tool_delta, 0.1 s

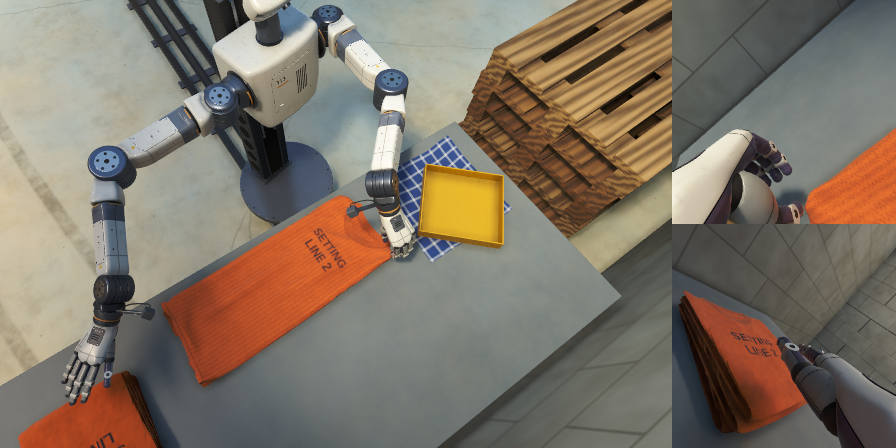R -567 1121 83, -13 90 -42, -27 -44 -86, 31, tips 62 100 76, 26 140 101, 4 151 104, -17 138 104, -39 120 89. L 176 1103 418, 0 100 0, -52 0 85, 31, tips 15 -24 124, 21 -70 125, 4 -70 125, -13 -69 122, -28 -72 110. Base. Camera 2006, 2 91 40, 100 -2 0

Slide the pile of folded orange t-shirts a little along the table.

R500500501500500500499t494504498i501504496m500502497r499507493l499503496 L500500500t500501500i500500501m500500500r500500500l500500500 B500500500
